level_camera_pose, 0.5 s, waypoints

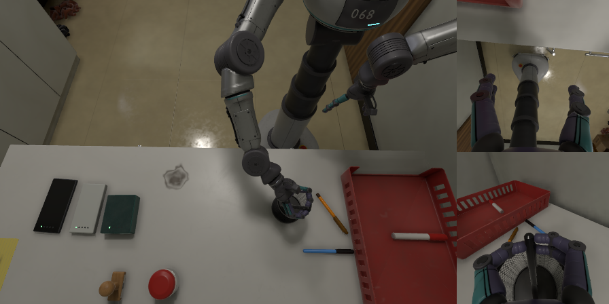R 178 552 89, 70 36 -61, -66 0 -75, 7, tips 0 -12 82, 8 7 85, -8 6 85. L 290 497 331, 0 100 0, -100 0 2, 83, tips 0 50 96, 8 -49 97, -8 -49 97. Camera 1465, -1 92 40, 100 1 0
R544638272570536439434500425007t500500500i500500500m500500500 L573624333500600500400500502083t500500500i500500500m500500500

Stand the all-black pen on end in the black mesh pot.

R539632277570536439434500425030t500488501i500514500m500514500
